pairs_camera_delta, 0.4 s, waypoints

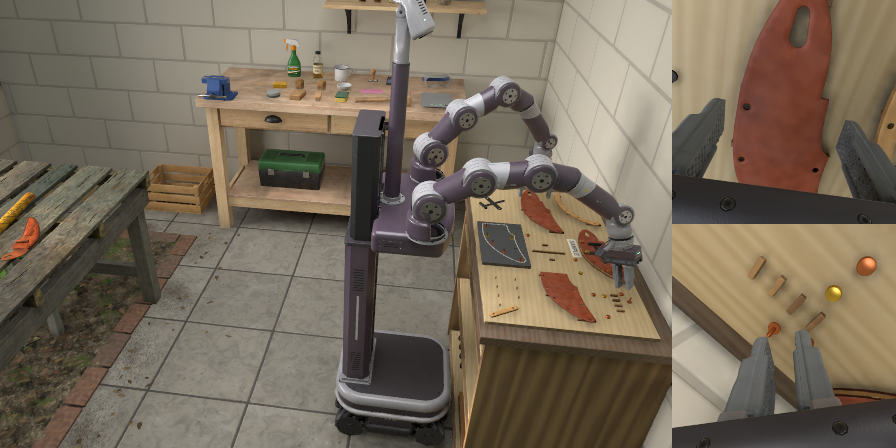R 864 180 1671, 22 93 28, -62 -9 78, 20. L 767 -118 2155, 0 85 53, 99 8 -13, 94. Base. Camera 1097, 1 -85 -53

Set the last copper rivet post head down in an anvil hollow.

R: position x=+12 y=+6 z=-9 rotation rx=-1.3 ry=+0.2 rz=-1.1 | L: position x=+0 y=+0 z=+0 rotation rx=+0.0 ry=+0.0 rz=+0.0 grip=+1 | base forward=+0 left=+0 turn_left=+0.0
